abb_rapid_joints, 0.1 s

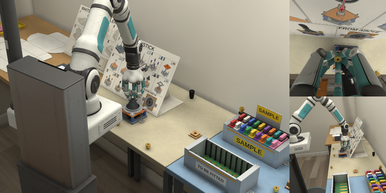R joints -16 41 107 -3 37 166, 527 122 877, -8 -6 -99, -84 -53 10, 18, tips 0 -17 146, 17 -6 145, 10 14 147, -9 15 148, -16 -3 147. Torso joints 746. Base. Camera -980 -1042 2034, 69 50 -52, 59 -81 0
MoveAbsJ [-15.6,41.2,107.5,-3.3,36.8,166.0], vmax, fine, tool0;
g_MoveTo 17.9;
Set_thumb [0.0,-17.1,146.0];
Set_index [17.3,-5.6,145.0];
Set_middle [9.6,13.7,147.3];
Set_ring [-8.8,14.5,147.7];
Set_little [-16.1,-3.1,147.0];
Set_torso [746.0];
Set_base [0.0,0.0,0.0];

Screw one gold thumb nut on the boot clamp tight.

MoveAbsJ [-15.7,40.8,107.3,-3.2,37.5,152.4], vmax, fine, tool0;
Set_thumb [0.0,-17.7,146.1];
Set_index [17.6,-6.1,144.4];
Set_middle [9.5,13.3,146.1];
Set_ring [-8.3,14.4,147.2];
Set_little [-16.3,-2.9,146.8];
